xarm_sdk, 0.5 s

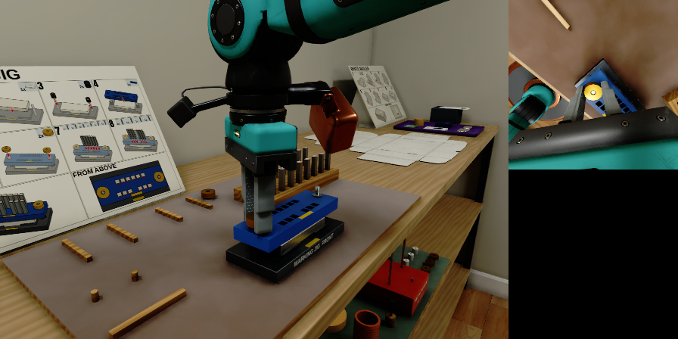R 533 -43 81, 1 0 -100, 86 -51 1, 27. Camera 287 272 258, 60 -75 -28, -79 -62 -1
arm.set_servo_cartesian([532.8, -42.9, 80.9, 179.7, -0.2, 59.5])
arm.set_gripper_position(212)

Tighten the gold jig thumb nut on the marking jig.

arm.set_servo_cartesian([533.0, -42.3, 80.8, 180.1, 0.1, 8.3])
arm.set_gripper_position(3)
